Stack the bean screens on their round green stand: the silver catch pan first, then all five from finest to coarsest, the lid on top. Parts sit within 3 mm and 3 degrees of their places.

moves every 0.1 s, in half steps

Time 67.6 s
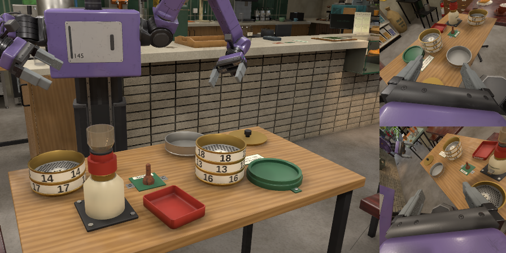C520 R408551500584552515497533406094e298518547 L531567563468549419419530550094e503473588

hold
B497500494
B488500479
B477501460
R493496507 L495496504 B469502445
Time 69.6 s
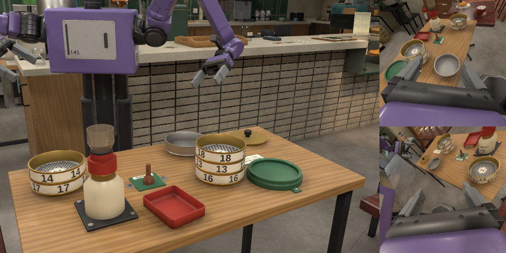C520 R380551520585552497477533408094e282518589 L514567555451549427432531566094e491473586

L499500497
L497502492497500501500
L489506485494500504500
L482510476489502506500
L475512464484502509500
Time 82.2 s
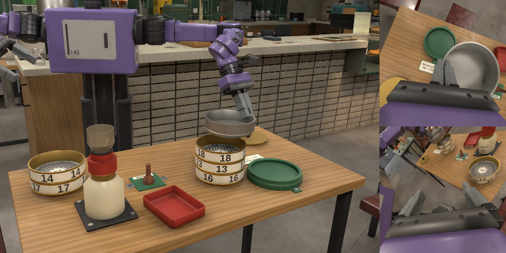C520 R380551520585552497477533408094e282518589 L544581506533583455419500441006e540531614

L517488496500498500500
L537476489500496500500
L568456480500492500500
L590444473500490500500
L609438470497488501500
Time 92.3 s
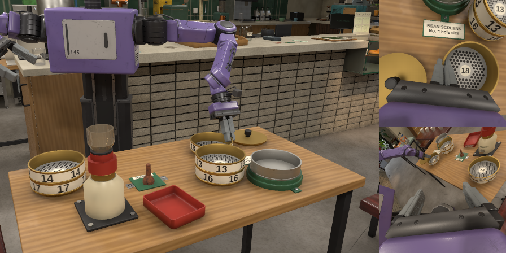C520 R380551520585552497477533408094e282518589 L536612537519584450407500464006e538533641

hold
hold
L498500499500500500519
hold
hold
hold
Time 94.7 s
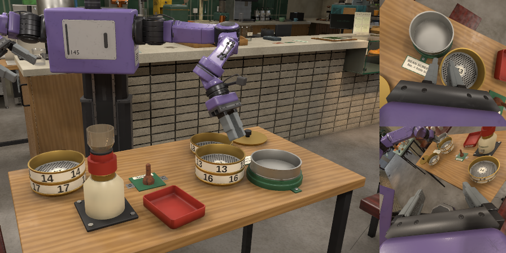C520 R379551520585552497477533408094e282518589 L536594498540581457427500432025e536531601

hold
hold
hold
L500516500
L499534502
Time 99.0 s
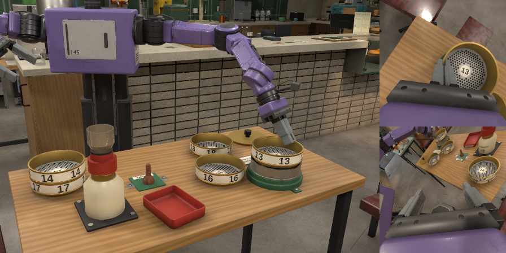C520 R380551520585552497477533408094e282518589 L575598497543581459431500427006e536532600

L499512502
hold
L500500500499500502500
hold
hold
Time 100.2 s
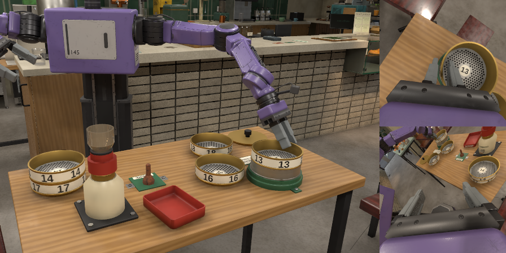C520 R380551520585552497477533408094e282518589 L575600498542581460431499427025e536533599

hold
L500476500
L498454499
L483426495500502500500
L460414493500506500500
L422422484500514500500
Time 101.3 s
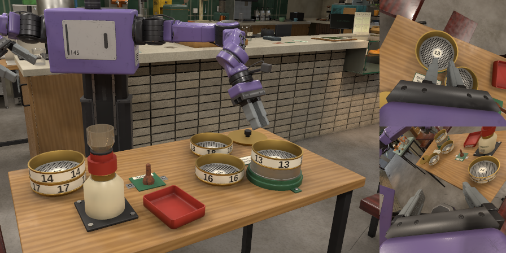C520 R379551520585552497477533408094e282518589 L548584492536581453421499439025e537530601

L354508472500524500500
L354508472500524500500
L354510472500526500500
L356510473500526500500
L356510473500526500500
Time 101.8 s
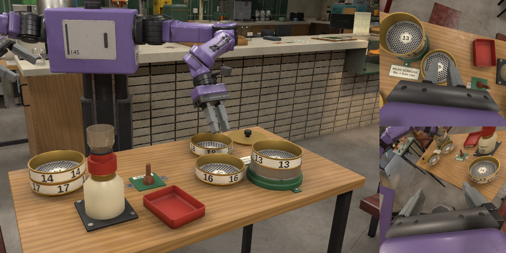C520 R380551520585552497477533408094e282518589 L519585487528581448412500453025e533530593

L354508472500524500500
L354508472500524500500
L354508472500524500500
L356508473500524500500e456504437
L356508473499524502500e452508438
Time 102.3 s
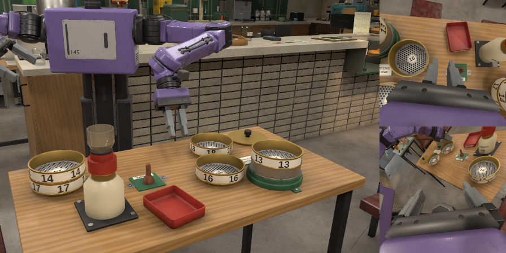C520 R379551520585552497477533408094e282518589 L490587481519581444405500468025e526529580

L355508475499526502500
L353508474497526501500
L353508474498526499500
L353508474498524499500
L355508475500524500500
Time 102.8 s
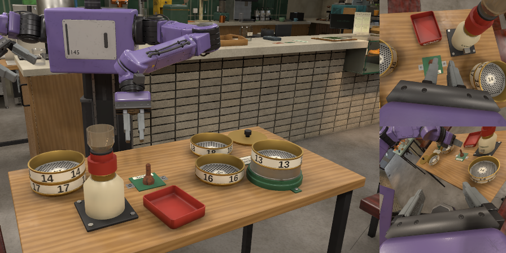C520 R380551520585552497477533408094e282518589 L461589475509580441401500485025e513530567

L355510475500524500500
L361512475500524500500
L369518478500522500500
L397522483497518501500
L429526489499512502500
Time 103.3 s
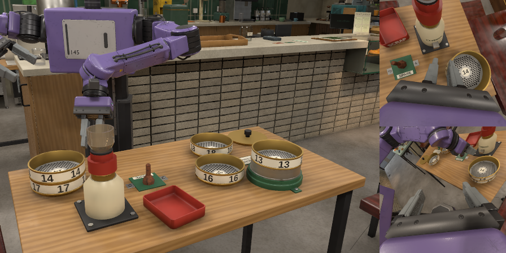C520 R379551520585552497477533408094e282518589 L434592471500581441400501501025e496532557

L464520494
L486512497500504500500
hold
hold
L500500500
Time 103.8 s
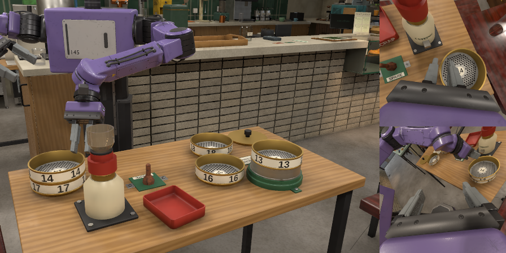C520 R379551520585552497477533408094e282518589 L429595470498580441400500504025e493534556

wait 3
L502500501
hold
hold
L502518501
L502534501
L500548500
L500548500e497532503
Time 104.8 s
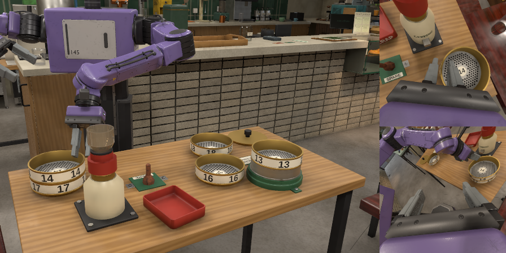C520 R379551520585552497477533408094e282518589 L429599470498580441400500504025e492536556

L500540500
L500530500
hold
hold
L499502502
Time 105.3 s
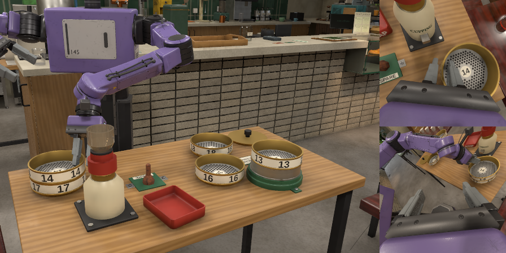C520 R380551520585552497477533408094e282517589 L429604470498580441400500504025e492540556

hold
L499500502499500502475
hold
hold
hold
L500490500
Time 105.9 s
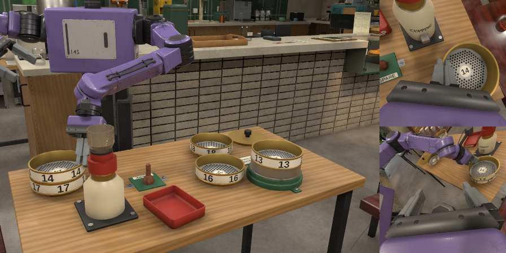C520 R380551520585552497477533408094e282517589 L429605470497580440400500504006e492540556

L500472500
L500454500
L500446500
L500454500
L500470500
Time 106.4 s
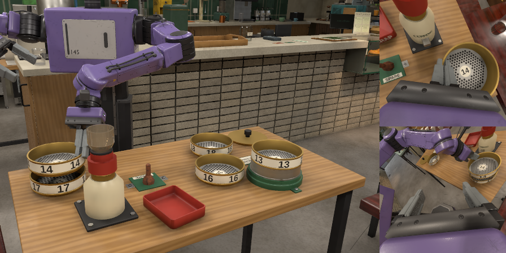C520 R379551520585552497477533408094e282517589 L429597470498580440400500504006e493536556

L500486500
hold
hold
L519492512500496500500
L542482523500492500500
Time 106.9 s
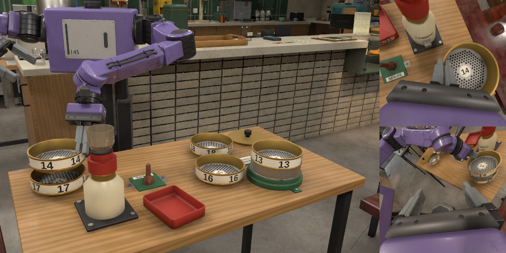C520 R379551520585552497477533408094e282517589 L430595470498580440400500503006e494535556

L575470539499488502500
L601462549499484502500
L617456557499482502500
L626456563502480501500
L627454566502480501500
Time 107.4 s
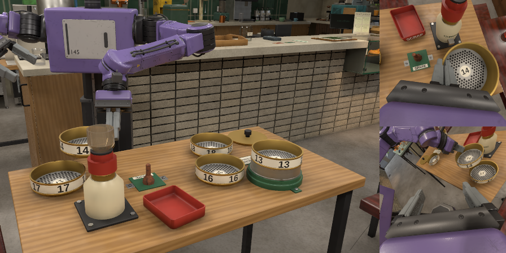C520 R380551520585552497477533408094e282517589 L451588480504580440400500492006e510530565

L629454566502480501500
L629454566500480500500
L630454563500478500500
L633456560500478500500
L637460557502478501500
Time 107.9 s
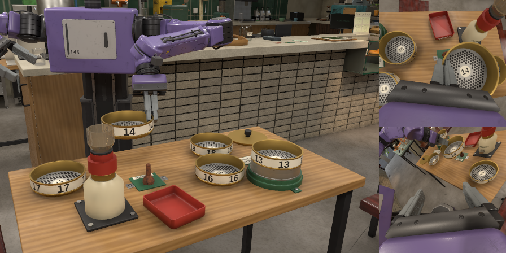C520 R380551520585552497477533408094e282517589 L477579493513580441402500479006e527526582

L640466549502478501500
L642472544500478500500
L646478534500478500500
L648484529500478500500
L650490519500478500500
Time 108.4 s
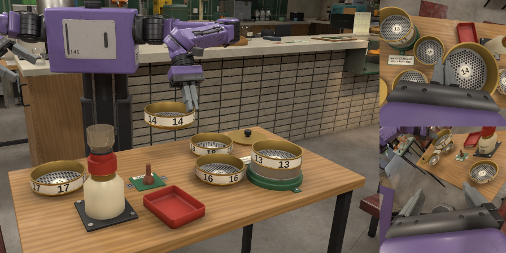C520 R380551520585552497477533408094e282517589 L506574500521580444407500464006e537527602

L650496512500478500500
L651502504500478500500
L650506497500478500500
L649512493500478500500
L647514488500478500500
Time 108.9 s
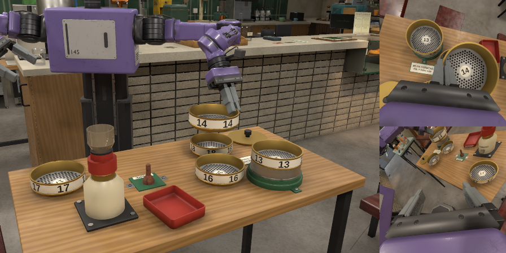C520 R380551520585552497477533408094e282517589 L536575500529581449413500451006e539529610

L648516486500478500500
L648518486500480500500
L646520485498480499500e497504480
L641524485498480499500e495504470
L626534488498482499500e493506465
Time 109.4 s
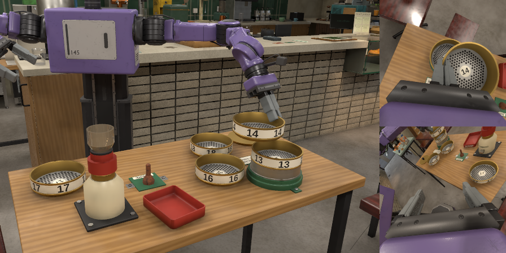C520 R380551520585552497477533408094e282518589 L565580497536581454421500439006e538529607

L603542489498486499500e493506465
L567546494498490499500e494508472
L534544496e495508481
L510536497e496508490
L501528498
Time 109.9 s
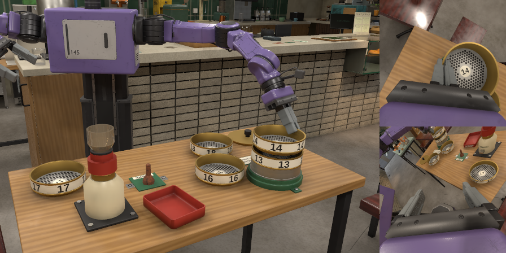C520 R380551520585552497477533408094e282518589 L576589496539581455424500434006e537530602

L497522501499500502500
L497518501
L497512501
hold
hold
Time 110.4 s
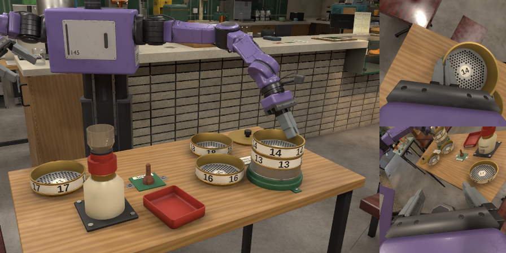C520 R380551520585552497477533408094e282518589 L576592496538581455425499434006e537531601

hold
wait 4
L497500501500500500519
hold
hold
L500500500
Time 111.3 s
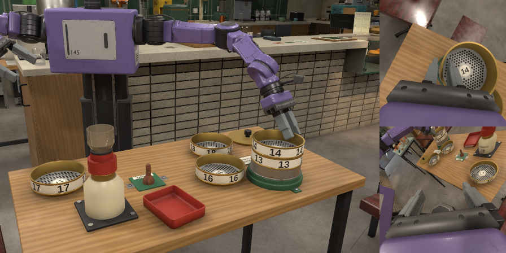C520 R380551520585552497477533408094e282518589 L576592496538581455425499434025e537531601

hold
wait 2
L500478500
L494456500
L471430493500504500500
L441418487500508500500
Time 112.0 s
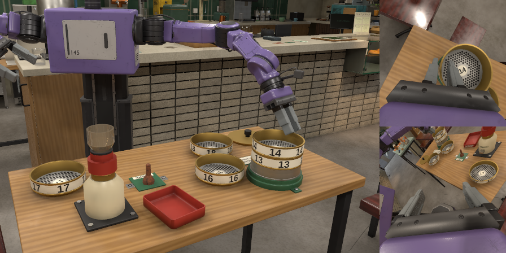C520 R380551520585552497477533408094e282518589 L575587496538581455424499435025e537530602

L407424478501514498500
L384438471500516500500
L369462467500518500500
L361482466500518500500
L361506466500520500500
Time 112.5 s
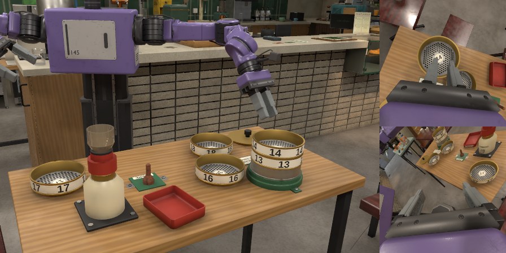C520 R379551520585552497477533408094e282518589 L553575491534580451418500443025e537528601

L362526469502520501500
L366546468502518501500e486508460
L372562470502518501500
L380576472500516500500
L384584473500516500500
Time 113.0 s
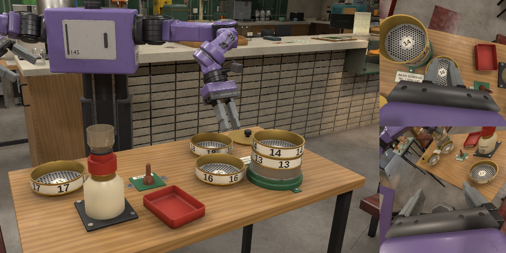C520 R380551520585552497477533408094e282518589 L526584484527581448411500454025e533529593

L393588477500516500500
L403588479500514500500
L427576484499510502500
L451560489499508502500
L474536494
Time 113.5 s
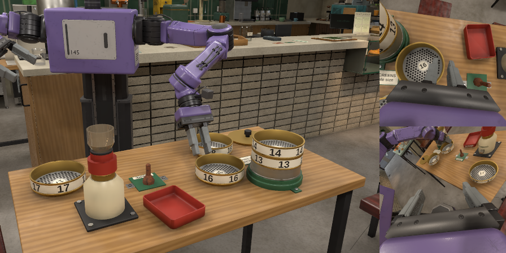C520 R379551520585552497477533408094e282518589 L509600480523581446408500462025e528532584

L487518499
hold
hold
hold
hold
L502518501
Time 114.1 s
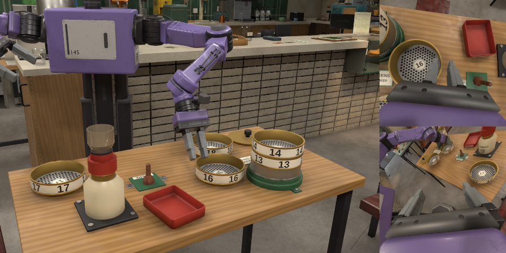C520 R379551520585552497477533408094e282518589 L507603480522581445407500463025e528533583

L502534501
L502548501
L502548501
L500540500
L500530500
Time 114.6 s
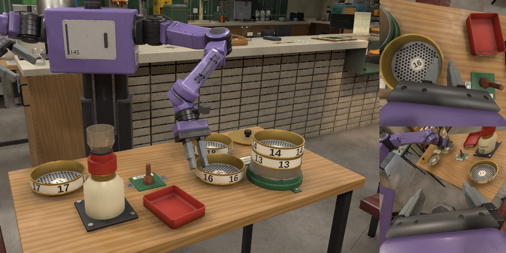C520 R380551520585552497477533408094e282518589 L507610480522581445407500463025e527536582

L500518500
hold
hold
L500500500500500500475
hold
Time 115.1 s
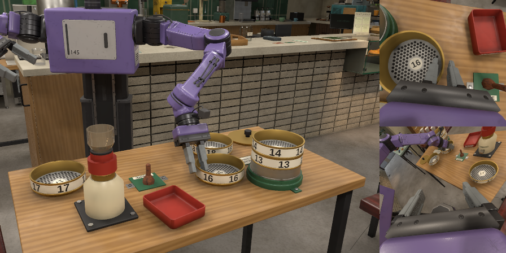C520 R380551520585552497477533408094e282518589 L507613480522581445407500463024e526536581

hold
hold
L500496500
L499480502
L499462502
L500448500
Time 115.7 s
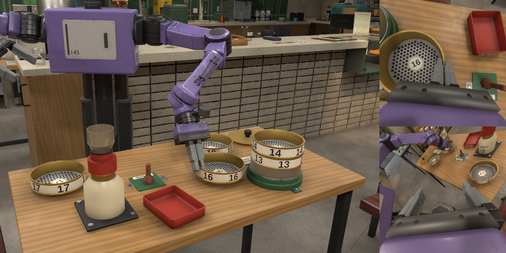C520 R380551520585552497477533408094e282518589 L507611480522581445407500463006e527536582

L500448500
L500462500
hold
hold
hold
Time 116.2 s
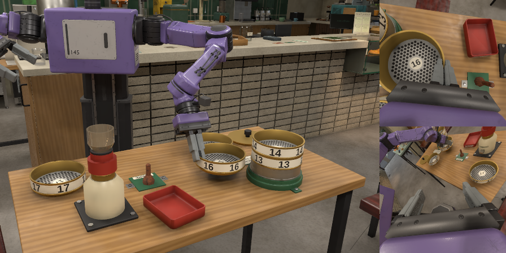C520 R380551520585552497477533408094e282518589 L507604480522581445407500463006e528533583

hold
L499476502
L499452502
L500416500501500498500
L500390500
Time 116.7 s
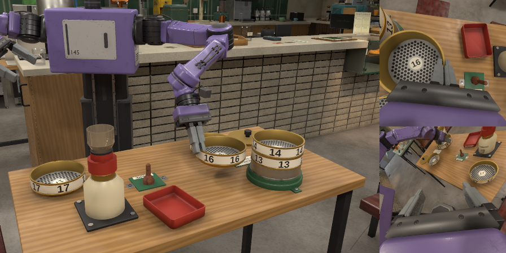C520 R380551520585552497477533408094e282518589 L507596480522581445407500463006e528531584

L500370500e509470514
L502362501e507470514
L515364500e507466516
L535372499501498498500e507468516
L565404498501496498500e508476518
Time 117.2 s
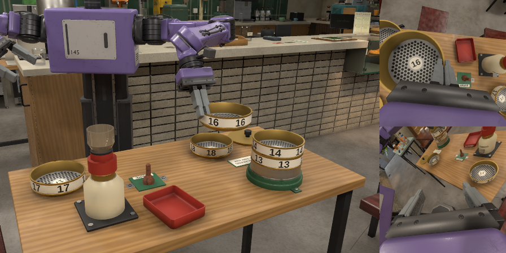C520 R379551520585552497477533408094e282518589 L510570480522581446407500462006e530525587

L597438495
L619482494500494500500
L630512493498494499500
L631536494498494499500
L629550495499494497500
